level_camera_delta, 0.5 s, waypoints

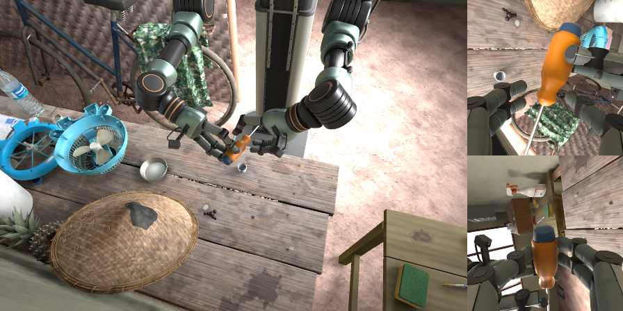R -44 548 354, 77 45 -46, -39 89 22, 24, tips 0 -21 145, 12 20 146, -12 20 147. L -3 553 393, -68 71 20, -68 -71 20, 48, tips 0 34 145, 12 -30 146, -12 -31 146. Camera 1497, -6 85 53, 100 7 0

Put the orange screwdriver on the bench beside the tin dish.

R500500500500500500485t500513495i500490497m500489496 L509491498500500500502t500501500i500497500m500498500
